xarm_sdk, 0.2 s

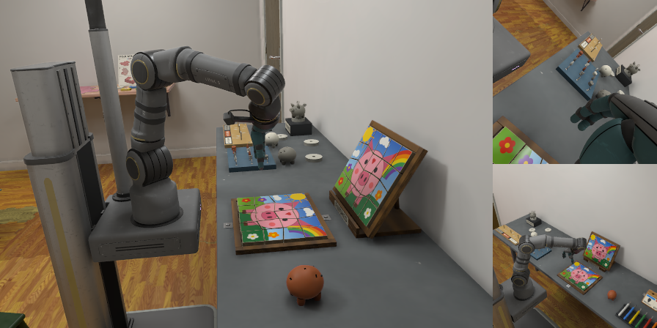R 349 -141 126, 0 -1 -100, 8 100 -1, 69, tips 12 -1 105, 20 80 105, 5 80 105. Base. Camera 261 -997 420, 6 94 -33, 100 -8 -5
arm.set_servo_cartesian([349.5, -141.0, 126.5, -179.6, -0.1, 175.2])
arm.set_gripper_position(724)
arm.move_thumb(12.2, -1.5, 104.8)
arm.move_index(20.0, 79.6, 105.4)
arm.move_middle(5.4, 80.0, 105.4)
base.move(0.0, 0.0, 0.0)

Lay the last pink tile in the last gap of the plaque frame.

arm.set_servo_cartesian([329.9, -125.3, 137.4, -180.0, -0.4, 175.7])
arm.set_gripper_position(728)
arm.move_thumb(12.3, -1.9, 104.8)
arm.move_index(20.0, 79.8, 105.3)
arm.move_middle(5.3, 80.5, 105.4)
base.move(0.1, -0.1, 0.0)
